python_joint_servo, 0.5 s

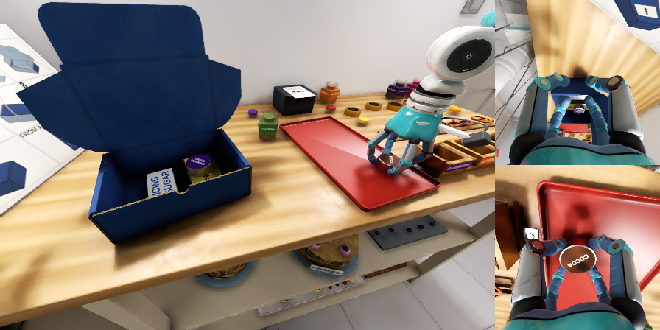R joints 71 89 -110 114 82 -45 -8, 329 -459 20, 0 1 -100, 67 74 1, 45, tips 0 -30 123, 30 0 123, 0 29 123, -28 0 123. L joints 59 57 -52 107 87 -86 -74, 444 215 162, 0 -21 -98, 67 72 -16, 36, tips 0 25 123, 24 0 123, 0 -25 123, -24 0 123. Torso joints 531. Base. Head -23 39. Camera 155 -33 276, 72 -30 -63, -39 -92 0
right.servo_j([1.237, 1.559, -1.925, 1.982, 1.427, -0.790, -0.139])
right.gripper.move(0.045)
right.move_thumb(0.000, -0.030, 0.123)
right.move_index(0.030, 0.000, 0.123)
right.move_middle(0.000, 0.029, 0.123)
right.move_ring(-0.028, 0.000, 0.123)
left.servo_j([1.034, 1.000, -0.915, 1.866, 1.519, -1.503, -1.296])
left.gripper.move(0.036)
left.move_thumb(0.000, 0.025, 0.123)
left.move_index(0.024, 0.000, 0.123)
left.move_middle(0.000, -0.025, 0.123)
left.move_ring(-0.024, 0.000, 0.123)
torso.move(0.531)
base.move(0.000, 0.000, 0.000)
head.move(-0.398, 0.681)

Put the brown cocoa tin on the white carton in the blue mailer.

right.servo_j([1.394, 1.670, -1.813, 2.109, 1.559, -1.020, -0.152])
right.gripper.move(0.030)
right.move_thumb(0.000, -0.022, 0.120)
right.move_index(0.019, 0.000, 0.119)
right.move_middle(0.000, 0.017, 0.119)
right.move_ring(-0.018, 0.000, 0.119)
left.servo_j([1.034, 0.999, -0.915, 1.863, 1.519, -1.503, -1.299])
left.move_index(0.025, 0.000, 0.124)
left.move_ring(-0.025, 0.000, 0.123)
